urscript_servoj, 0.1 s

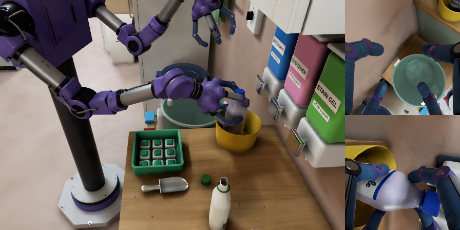R joints 36 -4 80 41 -67 34, 873 -118 1059, 81 39 -44, 58 -47 66, 55, tips 0 -46 178, 27 0 176, 0 28 177, -48 1 178. L joints 52 -11 93 107 156 -143, 735 170 1197, 50 -6 -87, 15 -98 16, 100, tips 0 60 179, 59 0 179, 0 -59 179, -59 0 179. Camera 858 -929 1622, -23 75 -62, 96 28 -1
servoj([0.6230, -0.0745, 1.3941, 0.7214, -1.1646, 0.5887]) # right
rq_move(184) # right
set_thumb([0.000, -0.046, 0.178]) # right
set_index([0.027, 0.000, 0.176]) # right
set_middle([0.000, 0.028, 0.177]) # right
set_ring([-0.048, 0.001, 0.178]) # right
servoj([0.9144, -0.1861, 1.6253, 1.8599, 2.7149, -2.5005]) # left
rq_move(125) # left
set_thumb([0.000, 0.060, 0.179]) # left
set_index([0.059, 0.000, 0.179]) # left
set_middle([0.000, -0.059, 0.179]) # left
set_ring([-0.059, 0.000, 0.179]) # left

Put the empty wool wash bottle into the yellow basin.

servoj([0.6233, -0.0747, 1.3948, 0.7212, -1.1655, 0.5896]) # right
rq_move(202) # right
set_thumb([0.000, -0.045, 0.177]) # right
set_index([0.026, 0.001, 0.176]) # right
set_middle([0.000, 0.027, 0.176]) # right
set_ring([-0.045, 0.000, 0.177]) # right
set_index([0.060, 0.000, 0.179]) # left
set_middle([0.000, -0.060, 0.179]) # left
set_ring([-0.060, 0.000, 0.179]) # left
